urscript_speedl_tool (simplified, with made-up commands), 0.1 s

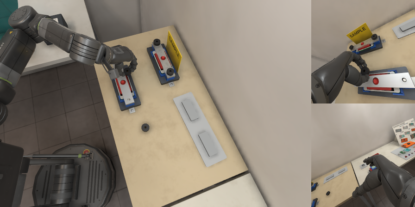R -126 361 -248, 35 60 72, 92 -7 -39, 96, tips 15 -12 123, 21 106 124, 4 106 125, -13 107 122, -28 104 102. L -96 591 374, 1 100 0, -75 0 -66, 24, tips 16 -26 124, 24 -65 125, 7 -65 125, -10 -42 56, -22 -41 51. Camera 1525, 3 93 37, 100 -3 0

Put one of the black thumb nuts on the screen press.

right: speedl(in_tool([0.001, -0.006, -0.003, 0.00, 0.00, 0.00]), a=5)
right: rq_move(0)
right: set_thumb([0.000, 0.000, 0.000])
right: set_index([0.000, 0.000, 0.000])
right: set_middle([0.000, 0.000, 0.000])
right: set_ring([0.000, 0.000, 0.000])
right: set_little([0.000, 0.000, 0.000])
left: speedl(in_tool([-0.171, 0.011, -0.026, 0.03, 0.02, -0.37]), a=5)
left: rq_move(230)
left: set_thumb([0.000, 0.000, 0.000])
left: set_index([0.000, 0.000, 0.000])
left: set_middle([0.000, 0.000, 0.000])
left: set_ring([0.000, 0.000, 0.000])
left: set_little([0.000, 0.000, 0.000])
